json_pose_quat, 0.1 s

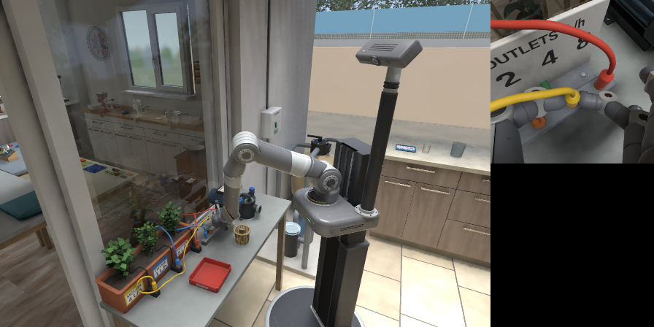R 496 -342 56, 15 -70 -70, -98 -21 0, 10, tips 0 -18 157, 30 95 175, 0 16 160, -30 95 176. Base. Camera 695 963 1018, -25 -88 -41, -96 28 -1
{"arm": {"position": [0.496, -0.342, 0.056], "rotation": [0.243, 0.715, -0.580, 0.304], "gripper": 0.010, "thumb": [0.000, -0.018, 0.157], "index": [0.030, 0.095, 0.175], "middle": [0.000, 0.016, 0.160], "ring": [-0.030, 0.095, 0.176]}, "base": [0.000, 0.000, 0.000]}

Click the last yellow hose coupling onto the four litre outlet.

{"arm": {"position": [0.497, -0.342, 0.057], "rotation": [0.242, 0.715, -0.581, 0.304], "gripper": 0.000, "thumb": [0.000, -0.018, 0.156], "middle": [0.000, 0.015, 0.160]}}
